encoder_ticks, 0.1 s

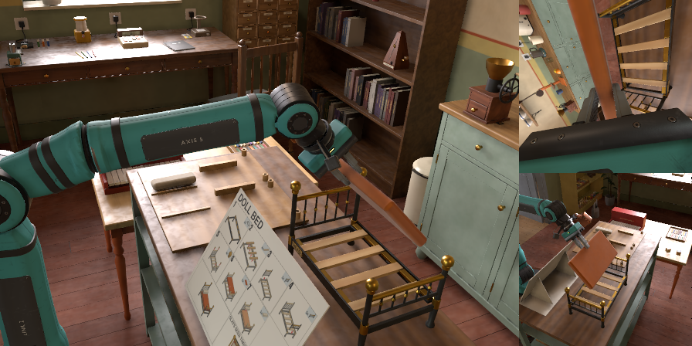R joints 20 -6 88 9 56 -103, 700 -208 367, 66 -11 -74, -73 12 -67, 26. Base. Camera 13 -867 889, 49 72 -49, 83 -55 3
2280,1982,3050,2148,2687,874,26,0,0,2048

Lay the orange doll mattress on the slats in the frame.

2281,1989,3063,2159,2673,864,16,0,0,2048
